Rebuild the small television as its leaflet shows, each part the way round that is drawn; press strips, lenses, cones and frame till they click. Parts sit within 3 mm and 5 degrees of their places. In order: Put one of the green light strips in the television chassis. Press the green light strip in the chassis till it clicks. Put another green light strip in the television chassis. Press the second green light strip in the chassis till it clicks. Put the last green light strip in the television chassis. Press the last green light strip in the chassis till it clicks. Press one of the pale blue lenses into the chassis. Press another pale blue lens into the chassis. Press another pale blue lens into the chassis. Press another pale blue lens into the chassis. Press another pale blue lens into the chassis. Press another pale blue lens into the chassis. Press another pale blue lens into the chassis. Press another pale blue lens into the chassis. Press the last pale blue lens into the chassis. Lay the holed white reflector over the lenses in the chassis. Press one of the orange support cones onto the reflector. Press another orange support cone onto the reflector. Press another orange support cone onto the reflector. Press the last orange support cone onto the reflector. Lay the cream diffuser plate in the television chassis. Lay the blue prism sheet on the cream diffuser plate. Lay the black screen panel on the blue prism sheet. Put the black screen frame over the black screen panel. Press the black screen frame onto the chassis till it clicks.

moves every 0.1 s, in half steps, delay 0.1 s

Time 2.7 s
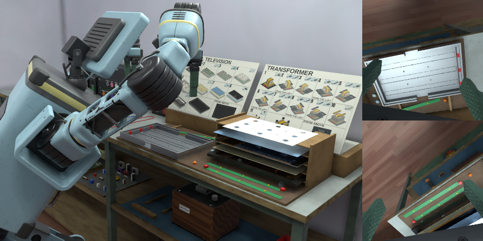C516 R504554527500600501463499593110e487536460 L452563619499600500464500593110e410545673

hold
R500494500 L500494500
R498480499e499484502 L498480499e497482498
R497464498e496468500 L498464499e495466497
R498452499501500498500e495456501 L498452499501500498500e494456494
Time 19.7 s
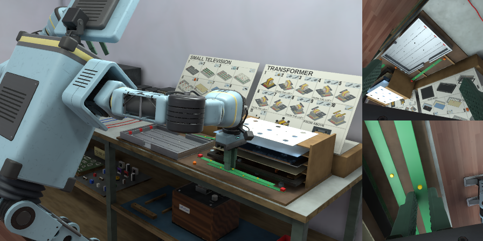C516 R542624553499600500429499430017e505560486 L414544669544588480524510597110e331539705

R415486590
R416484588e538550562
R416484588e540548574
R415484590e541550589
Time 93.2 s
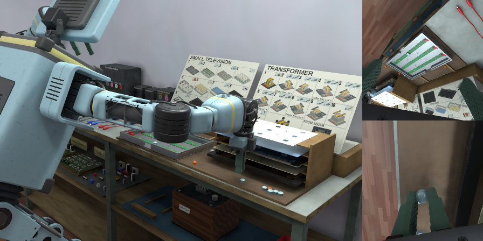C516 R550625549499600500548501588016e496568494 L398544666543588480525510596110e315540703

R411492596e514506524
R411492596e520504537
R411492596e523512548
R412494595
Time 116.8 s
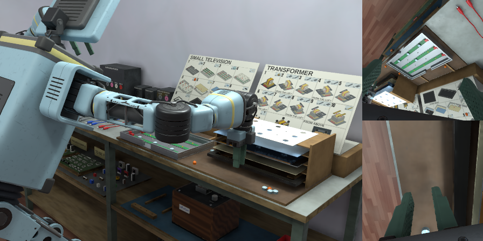C516 R556621544498600500559501581027e497568496 L398544666543588480525510596110e315540703

R568498431e511496520
R551498449
R533498468
R517500487
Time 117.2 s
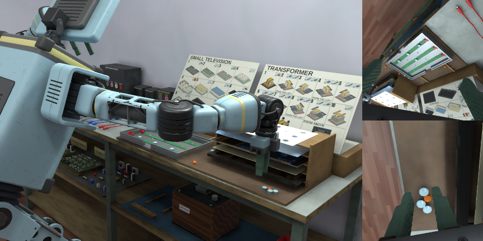C516 R569620531498600500559501581027e499568500 L398544666543588480525510596110e315540703

R506500497
hold
hold
R500522500
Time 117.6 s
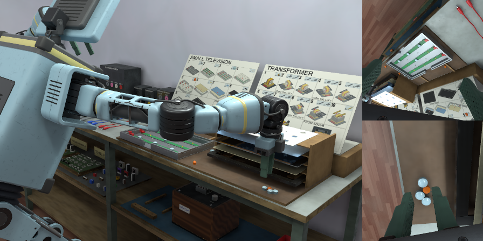C516 R570620529499600500559501581027e499568501 L398544666543588480525510596110e315540703

R500542500
R500546500
R500538500501502498500
R500532500
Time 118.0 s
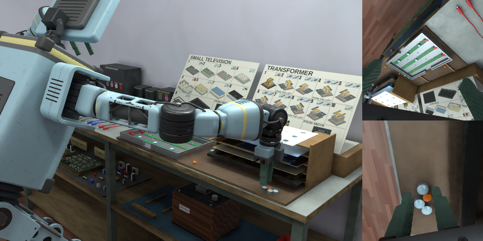C516 R570628529499600500559501581027e499570501 L398544666543588480525510596110e315540703

R500526500500500500500
R499516502
R500506500
hold
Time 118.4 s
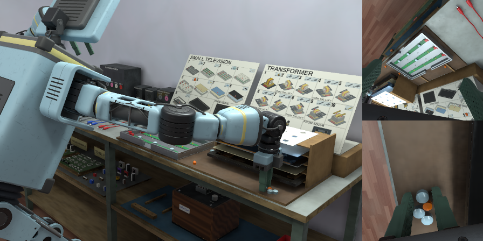C516 R570633530499600500559500581027e499571501 L398544666543588480525510596110e315540703

R500500500500500500482
hold
R500500500
hold
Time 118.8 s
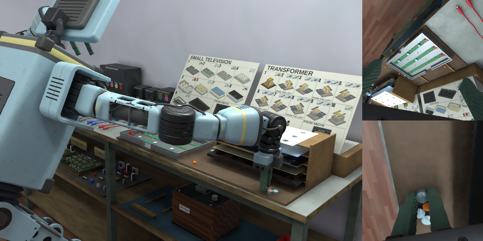C516 R570633530499600500559500581016e499571501 L398544666543588480525510596110e315540703

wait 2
R498476503
R488456512
R464454537
R438462566
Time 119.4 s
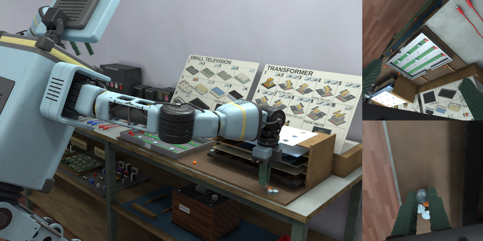C516 R568627531499600500559500581016e499570500 L398544666543588480525510596110e315540703

R421466584
R412466592
R410466595
R410466595
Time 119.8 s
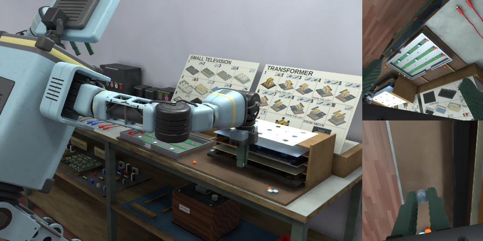C516 R551619549500600499559501581016e496568495 L398544666543588480525510596110e315540703

R411466596e513498521
R412468599e520500537
R416476604e525508552
R422488610
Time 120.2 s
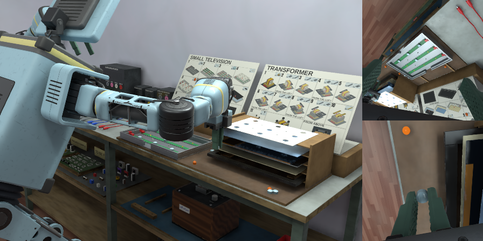C516 R532612570500600499559501581016e499567500 L398544666543588480525509596110e315540703

R432502616
R442514619
R448524620
R452530622e516522611
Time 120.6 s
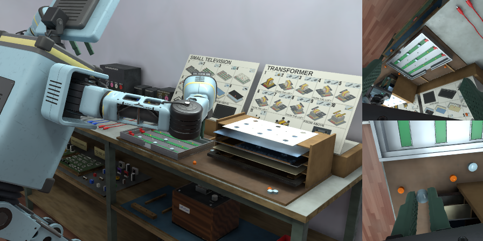C516 R518613595499600499559501581016e505572518 L398544666543588480525510596110e315539703

R452530622e508518613
R455528622e499518613
R455530622e490518617
R454530619e481516616
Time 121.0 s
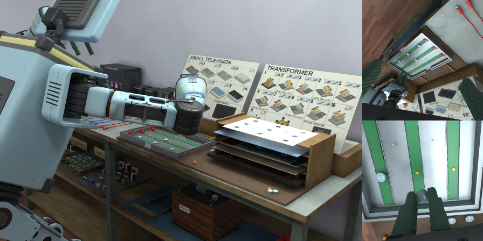C516 R507619621499600499559501581016e507577543 L398544666543588480525510596110e315539703

R457526609e474512608
R464522597e472508592
R472518572e475504571
R482512547
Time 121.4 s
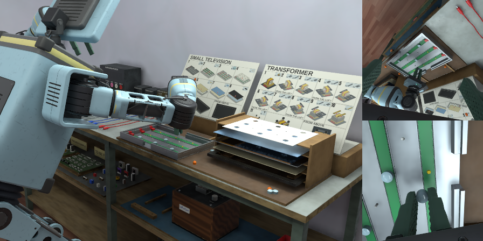C516 R497625645499600499559502581016e500580569 L398544666543588480525510596110e315540703

R491506523
R499502506
hold
hold
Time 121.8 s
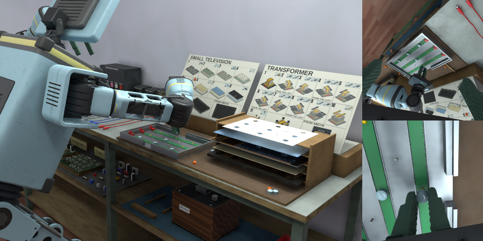C516 R496626649499600500559501581016e499580572 L398544666543588480525510596110e315540703

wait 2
R501510498
R503520499
R502524501
R499520502
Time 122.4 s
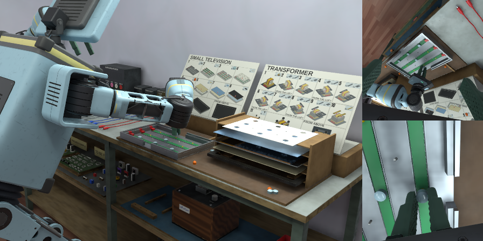C516 R497629648499600499559501581016e499582572 L398544666543588480525510596110e315540703

R500518500
R500518500
R502522501
R502528501
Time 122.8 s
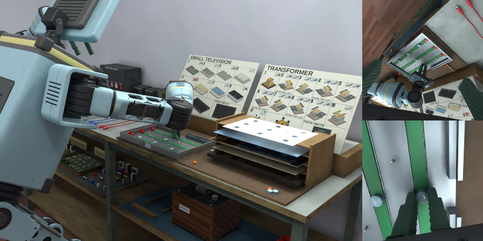C516 R497631648499600500559501581016e499582572 L397544666544588480525509596110e315539703

hold
R502528501
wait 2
R502514501
R502502501500500500510
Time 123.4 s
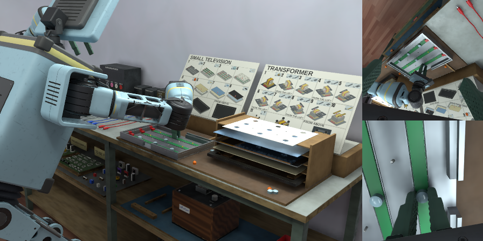C516 R497631648499600500559501581016e498583572 L397544666544588480525509596110e315540703

R502500501500500500508
hold
hold
R498494499
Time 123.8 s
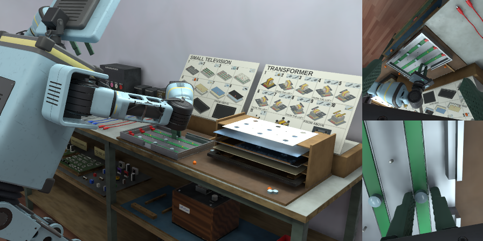C516 R497631649499600499559501581024e499583572 L398544666543588480525510596110e315540703

R501478498
R510462492498500499500
R532466470496500495500
R554478443492500490503e521476459
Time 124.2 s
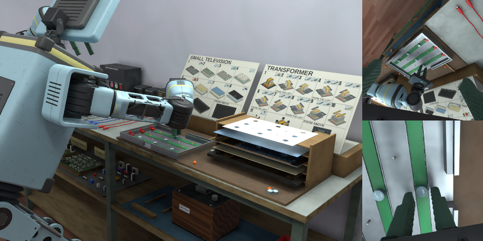C516 R498626647500600499559501581024e500580570 L398544666543588480525510596110e315540703

R574486425489500487500
R582488416488500484500
R584488415488500484500
R581488417488500484500
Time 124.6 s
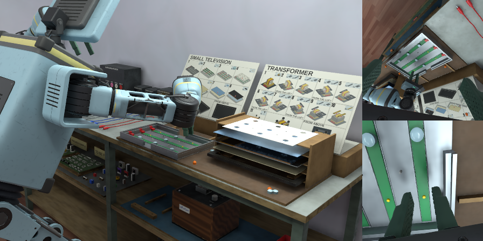C516 R512623633509599492559501581027e504577560 L398544666543588480525510596110e315540703

R571490426489500487500e512482447
R560492438490500489500e509482457
R545492455493500492500
R532496470496500495500
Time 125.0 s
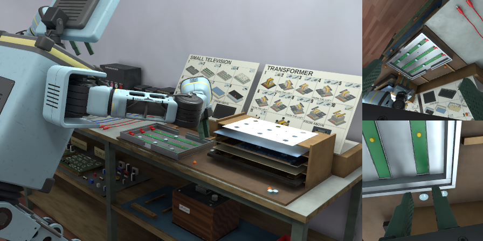C516 R528621617519597485559501581027e507573549 L398544666543588480525510596110e315539703

R515498486
hold
hold
hold
R500500500
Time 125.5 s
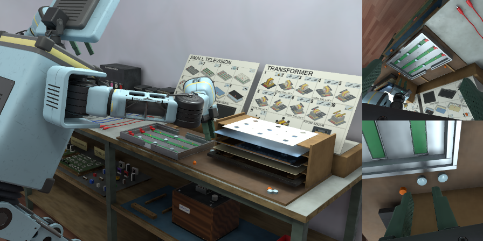C516 R532620613521596483559501581027e507573546 L398544666543588480525510596110e315540703

R502512497
R506532494
R510542492
R511540493501500498500
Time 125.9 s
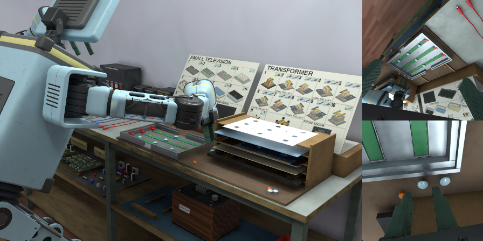C516 R533624612521596483559501581027e507574546 L398544666543588480525510596110e315540703

R508534493
R507528495
R505520496
R503510499
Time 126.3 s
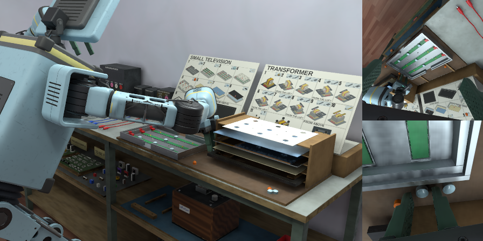C516 R535632611522596484559501581027e507578544 L398544666543588480525510596110e315540703

R500502500
hold
R500500500500500500482
hold
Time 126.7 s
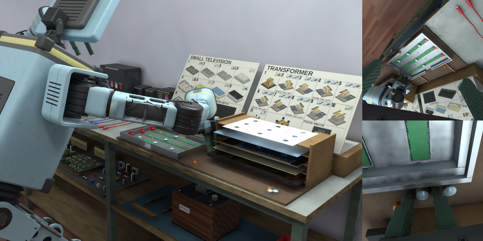C516 R535632611522596484559501581019e507578544 L398544666543588480525510596110e315540703

hold
hold
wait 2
R495478504
R488452509
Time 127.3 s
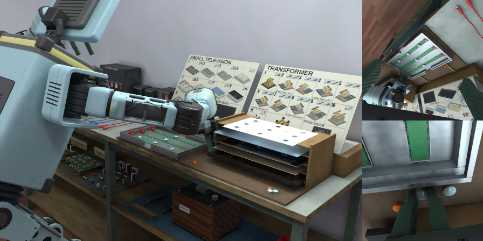C516 R535632611522596483559501581016e507578544 L398544666543588480525510596110e315540703

R477432519e504466516
R465430533
R441452561e496474555
R418484582e489482579
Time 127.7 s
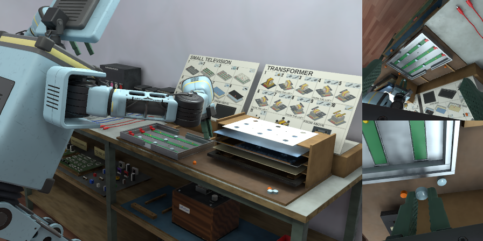C516 R529618617522596484559500581016e507572548 L398544666543588480525510596110e315540703

R409498593e482478587
R409500593e475480590
R407500592e467488596
R407506592e459488599
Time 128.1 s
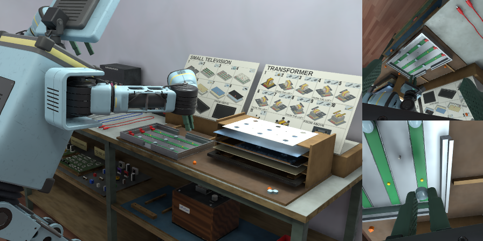C516 R509617636522596483559501581016e503568566 L398544666543588480525510596110e315539703

R410512591500500500500e451486596
R412522588e443498594
R420528578e441510581
R430532568
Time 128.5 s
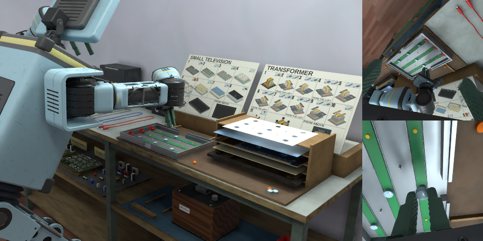C516 R487621657522596482559502581016e489567591 L398544666543588480525510596110e315539703

R450526550
R467520532
R485508517
hold
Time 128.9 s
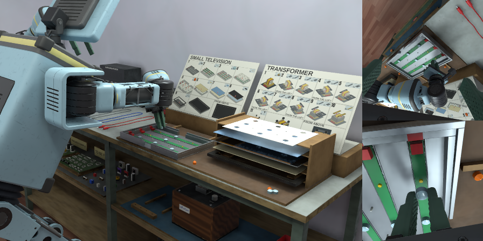C516 R479626665522596483559501581016e482569599 L398544666543588480525510596110e315539703

hold
R501500498
R501502498
R500512500
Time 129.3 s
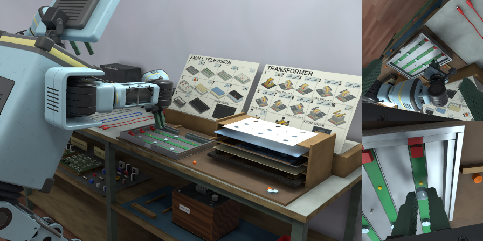C516 R479625665522596483559501581016e482569599 L398544666543588480525510596110e315539703

R502520501
R502522501
R503518499
R500518500
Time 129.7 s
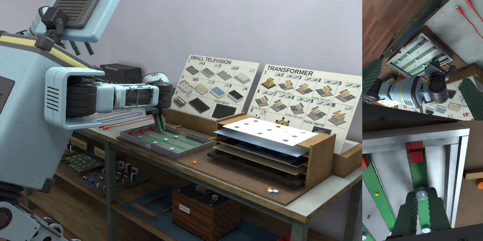C516 R479630665522596483559501581016e481572599 L398544666543588480525510596110e315539703

R500518500
R500522500
R502526501
R502528501
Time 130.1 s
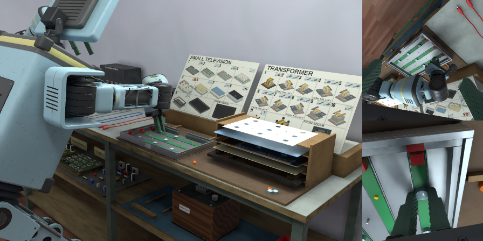C516 R479631665522596483559501581016e481572599 L397544666544588480525509596110e315539703

hold
hold
R502514501
R502504501501500503510
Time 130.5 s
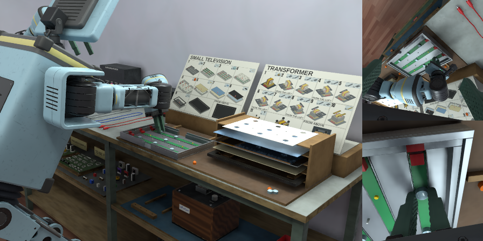C516 R479631665522596483559501581016e481573599 L397544666544588480525509596110e315539703

R502500501501500503508
R501498498500500500500
hold
R500496500
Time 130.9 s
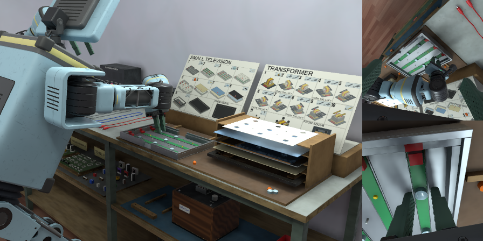C516 R479630665522596483559501581024e481573599 L398544666543588480525510596110e315539703

R504478498e507480495
R514460487500500500503
R547464463
R577482439
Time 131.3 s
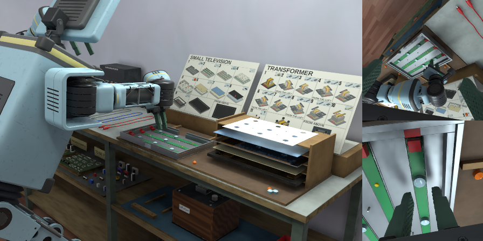C516 R482625663522596483559501581027e483569597 L398544666543588480525510596110e315540703

R597490425
R603492419e559490414
R604492417e552486415
R604492417e544490417
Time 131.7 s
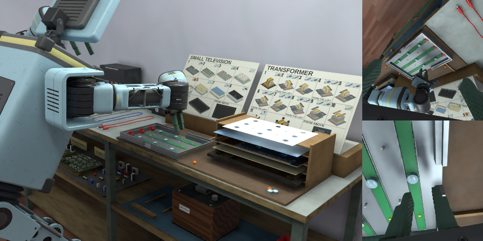C516 R506622645522596483559501581027e499567577 L398544666544588480525510596110e315540703

R604492417e536494419
R605492420e528492424
R593492427e521492436
R581494436500500500500e515496446
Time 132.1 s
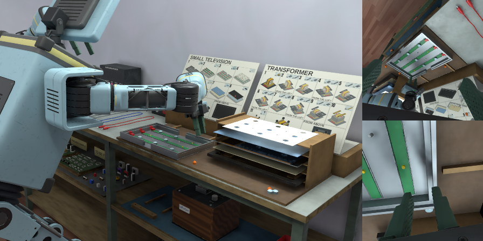C516 R526621629522596483559501581027e504566564 L398544666544588480525510596110e315539703

R562494453e510496464
R542496467
R521500484
R505500496
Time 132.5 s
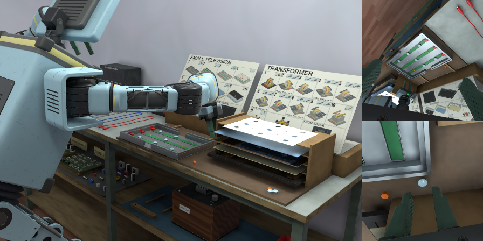C516 R538620620521596483559501581027e507565554 L398544666543588480525510596110e315540703

hold
R500500500
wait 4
R500502500
hold
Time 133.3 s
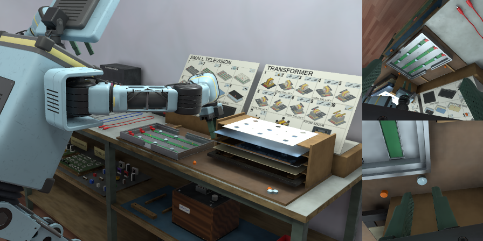C516 R538620620522596483559501581027e507565554 L398544666543588480525510596110e315540703

hold
hold
R505520496
R508540493
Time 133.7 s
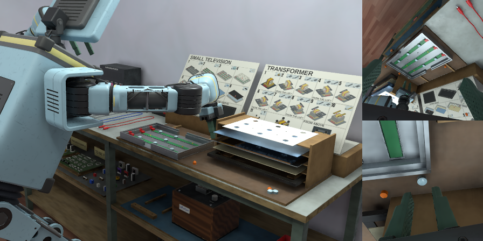C516 R538622620522596483559501581027e507566554 L398544666543588480525510596110e315539703

R510544492
R508536493
R507530495
R506526494
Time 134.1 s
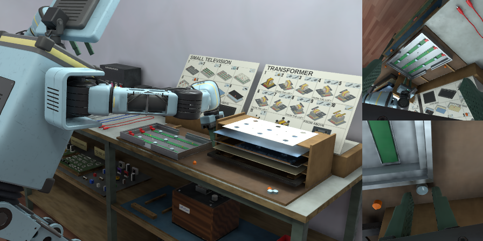C516 R540630618521596483559501580027e507570554 L398544666543588480525510596110e315540703

R504516498
hold
hold
R500500500500500500482
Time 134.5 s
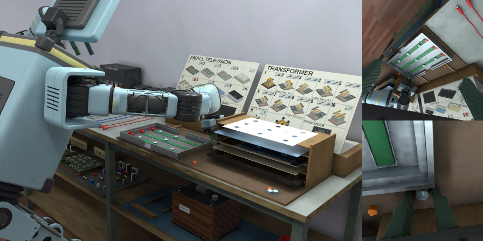C516 R541632618522596483559501581027e506571553 L398544666543588480525510596110e315540703

hold
R500500500
hold
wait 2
R495478504
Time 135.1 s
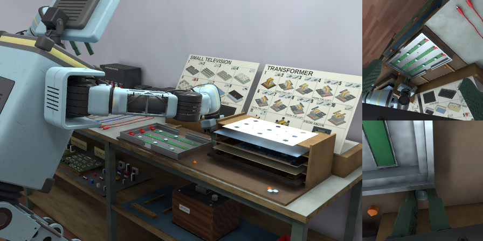C516 R541632618522596483559501580016e506571553 L398544666543588480525510596110e315540703

R489456507
R485432510e502464501
R477424512
R447438527499498502500
